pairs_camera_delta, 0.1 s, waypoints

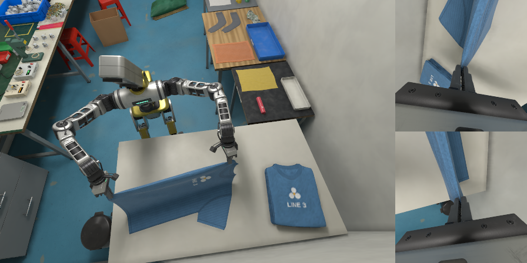R -434 319 918, 15 79 60, 22 56 -80, 4. L 168 156 977, 16 78 60, -23 -57 79, 4. Base. Camera 1981, -4 -48 -88

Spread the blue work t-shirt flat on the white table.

R: position x=-3 y=+0 z=+22 rotation rx=+0.2 ry=+0.1 rz=-0.6 grip=-4 | L: position x=-1 y=+0 z=+22 rotation rx=+0.1 ry=-0.1 rz=+0.0 grip=+2 | base forward=+0 left=+0 turn_left=+0.0
